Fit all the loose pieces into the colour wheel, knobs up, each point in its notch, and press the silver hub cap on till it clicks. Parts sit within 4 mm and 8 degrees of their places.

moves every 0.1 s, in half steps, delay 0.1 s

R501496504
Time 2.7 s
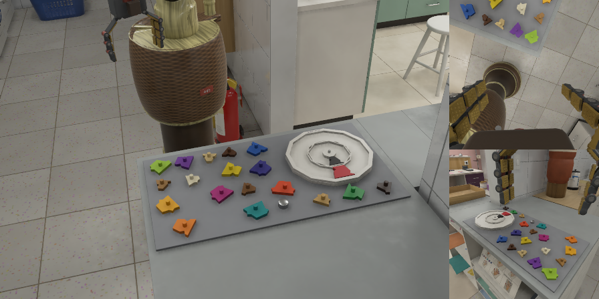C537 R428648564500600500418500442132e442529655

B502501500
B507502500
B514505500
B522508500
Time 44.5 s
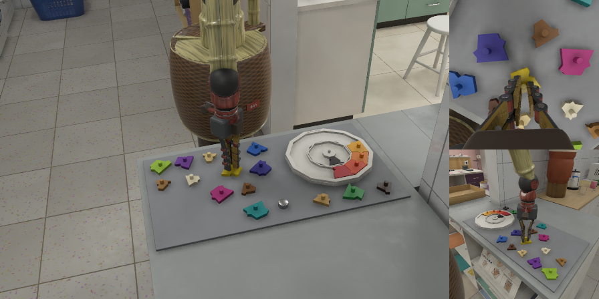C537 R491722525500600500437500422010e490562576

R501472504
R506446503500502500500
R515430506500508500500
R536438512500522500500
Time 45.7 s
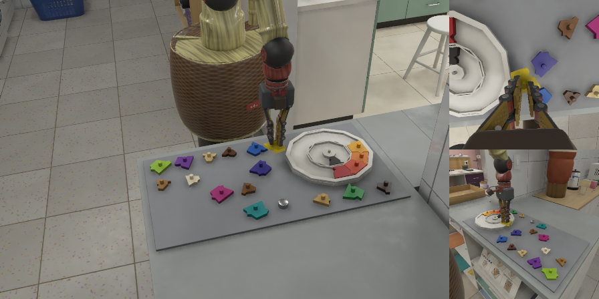C537 R529708536499600500400499492010e510552591

R622498537502576498500
R622498537502576498500
R619498535501576496500
R617498536499574496500
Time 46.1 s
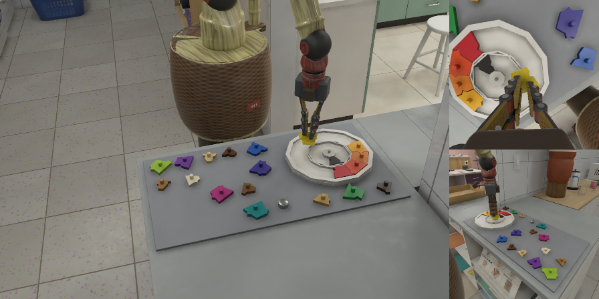C537 R555708543498600500412499547010e524553595

R613496534499570496500
R594498528500560498500
R571502521502548498500
R542512513501530496500
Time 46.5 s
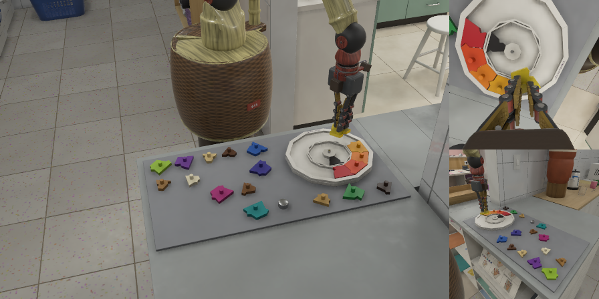C537 R578708550499600499445500584010e536556598

R521518505499514496500
R504522503500506498500
R498520502
R498516500
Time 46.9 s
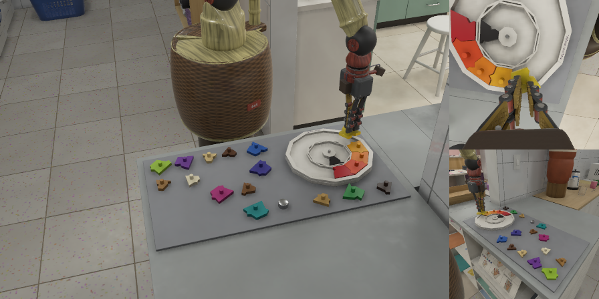C537 R585712552500600500458500591010e540560598

R498508500
hold
hold
hold
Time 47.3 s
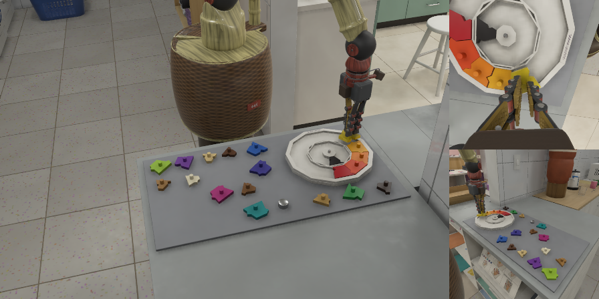C537 R585715552500600500458500591010e541561597

hold
hold
R494496499
hold
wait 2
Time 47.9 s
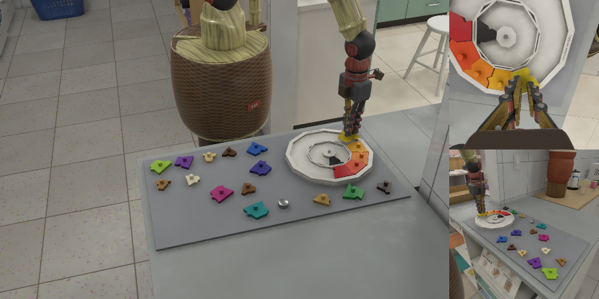C537 R584715552500600500458500591010e541561597

hold
R498498500
R498500500
R498504500
R496504501
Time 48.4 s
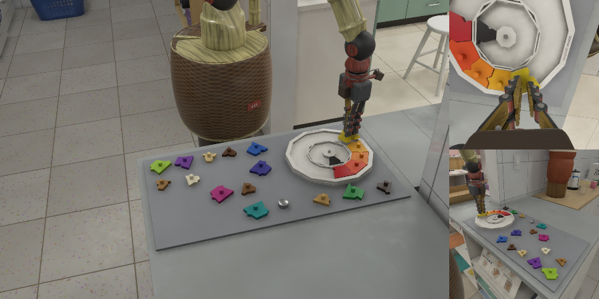C537 R585715552500600500458500591010e541561596

R496504501
R498506500
R498506500
R498506500
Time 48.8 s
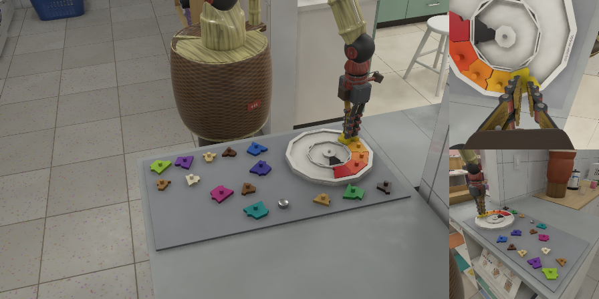C537 R585717552500600500458500591010e542562596

R496506501
R496506501
R496504501
hold
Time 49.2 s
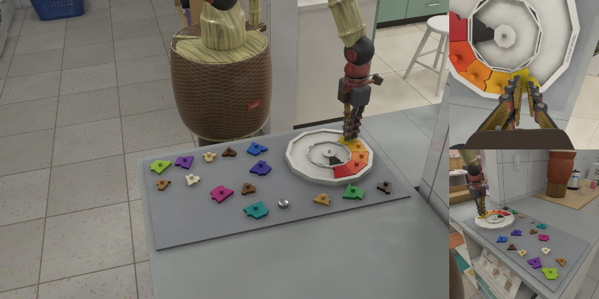C537 R584719552500600500458500591010e542564595

hold
R498496502500498500514
R498496502500498500512
hold
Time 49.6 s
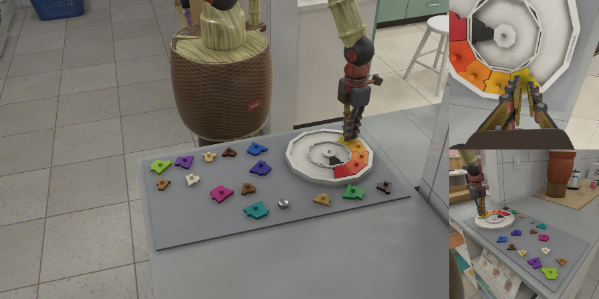C537 R585719552500600500458500591010e543564595

hold
hold
hold
hold
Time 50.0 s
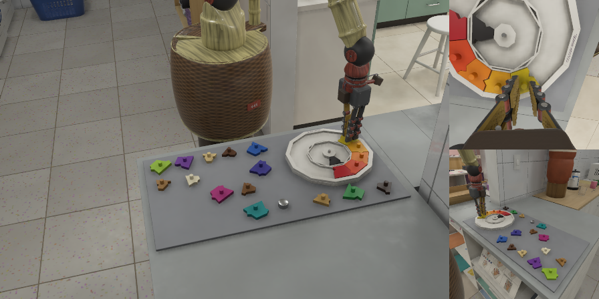C537 R585719552500600500458500591022e543564595

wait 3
R496490501
R496482501
R492466499
R484456498
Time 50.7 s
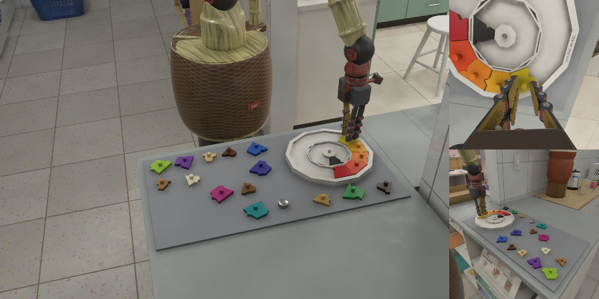C537 R584718552500600500458500591022e542563595

R461460495
R433476492
R404488488
R385494484
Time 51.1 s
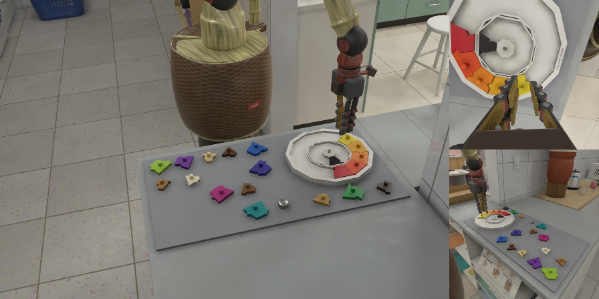C537 R577711551500600500458500591022e535557597

R373498486
R369498486
R369496484
R369496484
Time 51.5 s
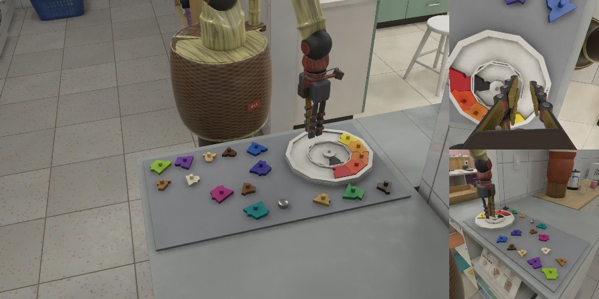C537 R551710548501600500458500591022e522553595

R369498484
R371498484
R371498484
R369498484
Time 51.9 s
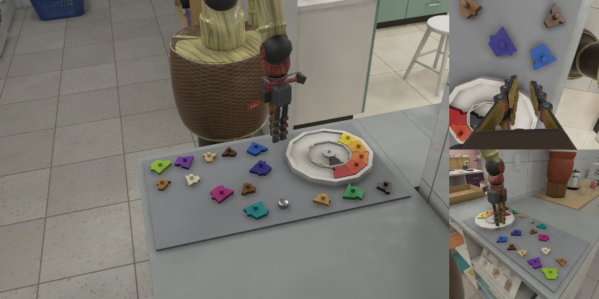C537 R524710544501600500458500591022e507550593

R369498486501498504500
R369498486
R371498486
R371498486
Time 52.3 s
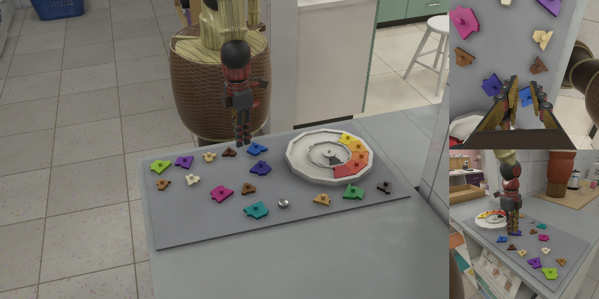C537 R497710541501600500457500590022e492550591

R371498486
R371498484498498502500
R371498486
R371496486
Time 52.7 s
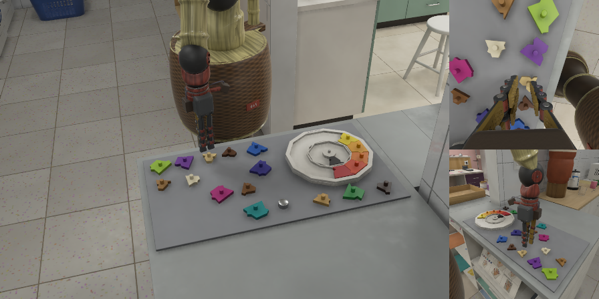C537 R469710537501600500456500590022e478552590

R381498487
R396502489
R423508494
R449514496
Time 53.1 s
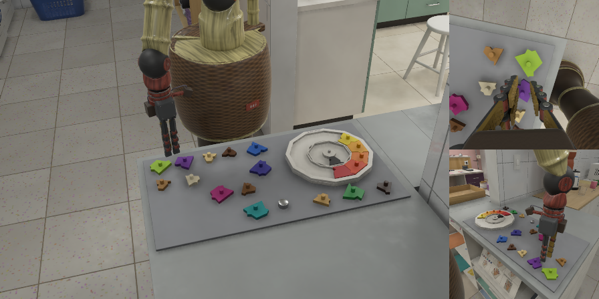C537 R444711534502600500456501590022e464555588

R478518499
R492518499
R500512502
R500504502
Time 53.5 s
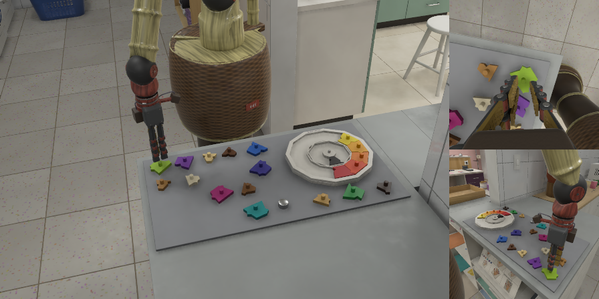C537 R437715533501600500456500590022e460558586

hold
hold
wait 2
R502498504
R505498505
